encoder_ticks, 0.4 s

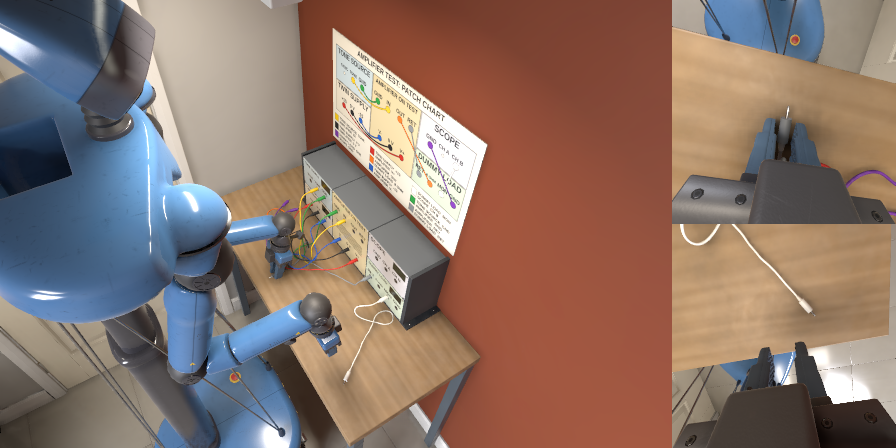R joints 13 -23 132 2 -101 -12, 313 -260 152, 14 0 -99, 0 -100 0, 26. L joints -14 -6 93 4 -100 -162, 335 134 18, -23 -2 -97, -5 100 0, 21. Torso joints 827. Base. Camera 21 -781 1318, 35 57 -74, 85 -52 0
2190,1791,3550,2069,893,1914,26,1884,1980,3110,2095,913,200,21,827,0,0,2048

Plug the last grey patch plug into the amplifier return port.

2190,1791,3549,2069,893,1914,26,1884,1981,3104,2095,919,200,0,827,0,0,2048
